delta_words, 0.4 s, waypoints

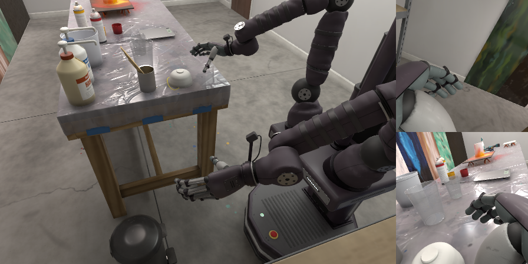R -2 548 1118, -78 59 -20, -35 -15 92, 114, tips 15 -38 129, 21 122 133, 4 122 133, -13 123 128, -30 123 110. L -3 573 480, -59 50 63, 73 0 68, 114, tips 15 24 137, 21 -109 141, 4 -109 140, -13 -110 136, -28 -111 118. Camera 1550, 0 66 75, 100 0 0

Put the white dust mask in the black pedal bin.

R left 2 down 8 away 6 cw 1 tipright 1t500500500i500500500m500500500r500500500l500500499 L left 7 down 7 away 2 tipnear 1
